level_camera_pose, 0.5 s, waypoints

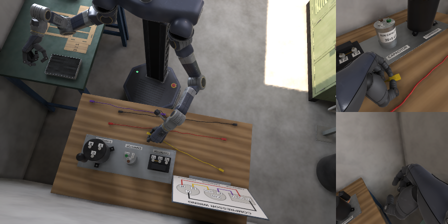R -572 1014 574, 34 64 -68, -89 0 -45, 13, tips 17 27 107, 18 67 108, 6 44 74, -10 40 66, -21 39 59. L -44 1335 308, -42 88 20, 44 1 90, 1, tips 18 -34 106, 18 -57 108, 6 -44 64, -10 -41 58, -22 -41 52. Base. Camera 1360, 5 95 32, 100 -5 0
R357754393534564432411500455013t500500500i500500500m500500500r500500500l500500500 L489834327458588520544501590001t500500500i500500500m500500500r500500500l500500500 B500500500

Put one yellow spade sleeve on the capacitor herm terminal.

R357754393534565432411500455013 L482822331472596503560515579000t501489495i502511493m500499498r499497498l500499499
